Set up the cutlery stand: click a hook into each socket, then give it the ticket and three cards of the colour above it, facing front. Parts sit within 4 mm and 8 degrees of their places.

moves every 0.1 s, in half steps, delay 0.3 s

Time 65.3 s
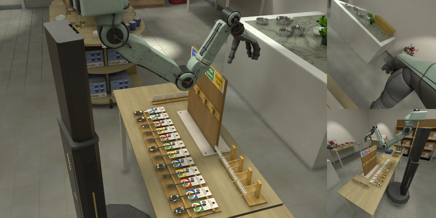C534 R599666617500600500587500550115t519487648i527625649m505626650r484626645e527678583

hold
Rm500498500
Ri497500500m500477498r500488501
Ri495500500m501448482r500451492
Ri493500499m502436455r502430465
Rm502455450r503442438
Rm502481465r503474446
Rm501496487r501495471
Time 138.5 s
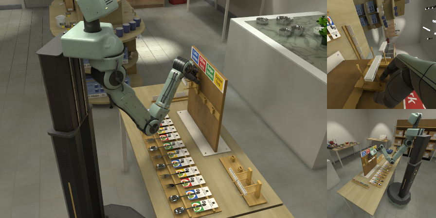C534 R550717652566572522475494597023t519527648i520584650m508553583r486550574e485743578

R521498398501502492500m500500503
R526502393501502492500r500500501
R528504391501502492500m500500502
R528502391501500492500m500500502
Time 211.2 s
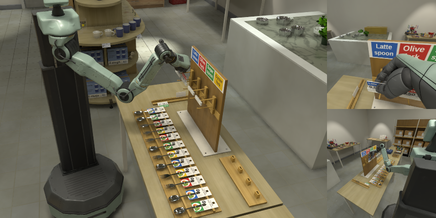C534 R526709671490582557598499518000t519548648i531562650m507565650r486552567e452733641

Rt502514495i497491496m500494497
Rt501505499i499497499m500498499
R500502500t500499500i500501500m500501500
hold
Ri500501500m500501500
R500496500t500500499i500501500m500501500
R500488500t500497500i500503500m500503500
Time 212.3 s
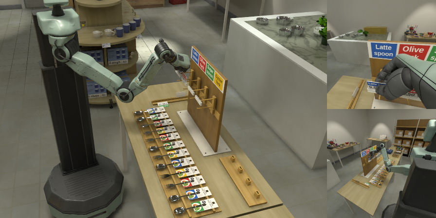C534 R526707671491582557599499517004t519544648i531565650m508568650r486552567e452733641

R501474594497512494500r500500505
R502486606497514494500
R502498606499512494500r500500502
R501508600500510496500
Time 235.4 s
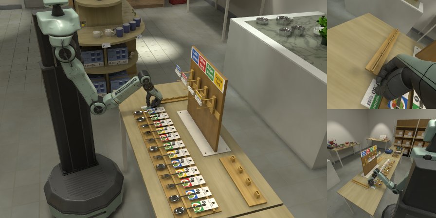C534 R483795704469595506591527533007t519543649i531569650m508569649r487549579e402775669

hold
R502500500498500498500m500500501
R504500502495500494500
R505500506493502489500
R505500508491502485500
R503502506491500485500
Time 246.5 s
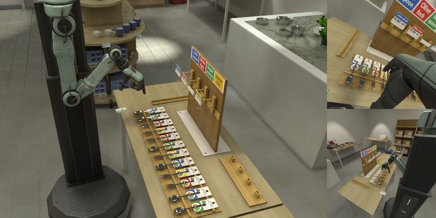C534 R461739652485599502599515499083t519487647i520625649m508553590r487549579e377731622

B560499477
B558499477
B556499478
B552499480
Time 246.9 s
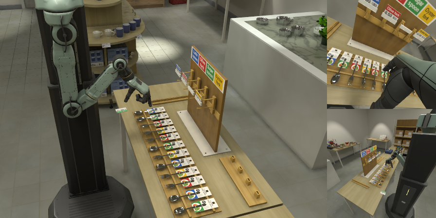C534 R470739619485599503598515492083t519487647i520625649m508553590r487549579e385731596

B546499483
B541499485
B535499487
B528499490
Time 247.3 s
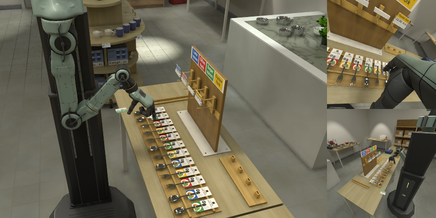C534 R477739589485599504598515485083t519487647i520625649m508553590r487549579e390731572

B521499493
B514500496
hold
B501500501
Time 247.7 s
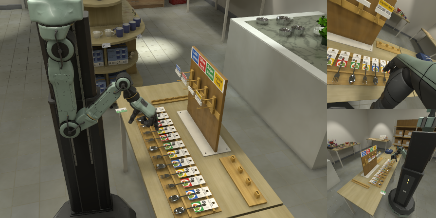C534 R480739570485599505597515481083t519487647i520625649m508553590r487549579e392731556

B499500505
B499500510
B499500516
B498500521
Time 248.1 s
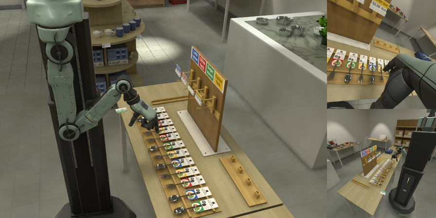C534 R480739566485599505597515480083t519487647i520625649m508553590r487549579e393731553

B498500525
B498500529
B497499534
R500500500 B496499538
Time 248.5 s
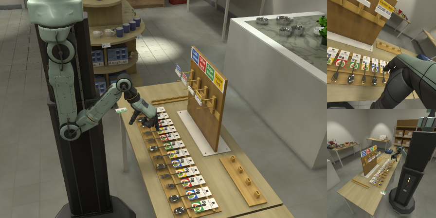C534 R481739570485599504598515485083t519487647i520625649m508553590r487549579e394731553

B496499541
B496499545
B496499549
B496499552
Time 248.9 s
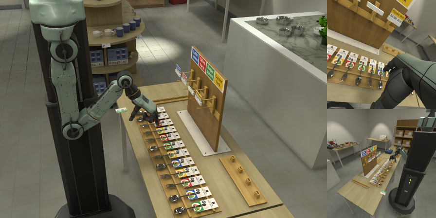C534 R480739581485599503599515495083t519487647i520625649m508553590r487549579e396731555

B496499556
B495499558
B495499560
B495499563
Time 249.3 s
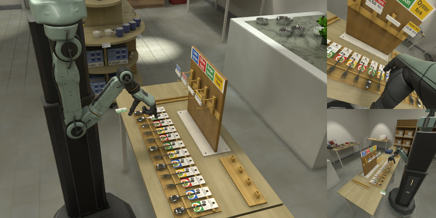C534 R477739595485599500598515510083t519487647i520625649m508553590r487549579e398731557

B495499565
R500500500 B494499567
B494499568
B495499568
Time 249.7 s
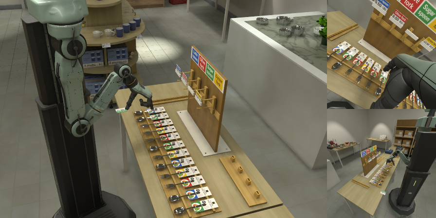C534 R471739613485599497595515528083t519487647i520625649m508553590r487549579e400731560

B495499569
B494499569
B494499569
B495499569
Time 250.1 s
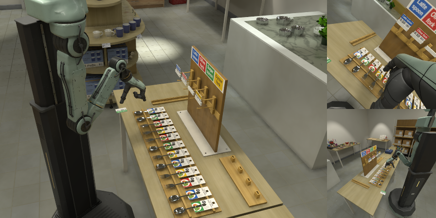C534 R460739631486599494587515547083t519487647i520625649m508553590r487549579e402731564

B495499569
B495499568
B495499566
B495499564
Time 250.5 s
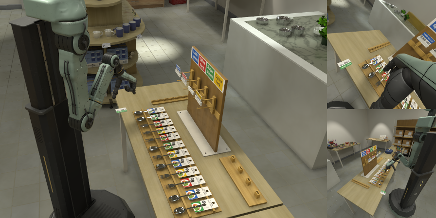C534 R446739646487599491575515565083t519487647i520625649m508553590r487549579e403731569

B495499562
B495499560
B496499557
B496499555
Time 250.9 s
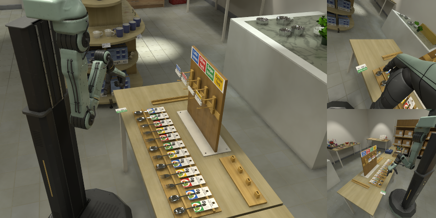C534 R429739658489599489560515579083t519487647i520625649m508553590r487549579e403731573

B496499552
B496499549
B497499545
B497499541
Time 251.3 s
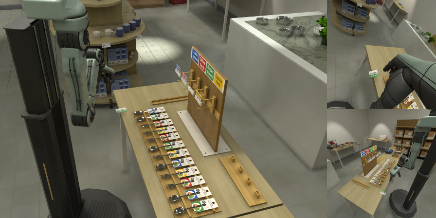C534 R413739665491599487545515588083t519487647i520625649m508553590r487549579e403731577

B498499537
B498499532
B498499529
B498499524
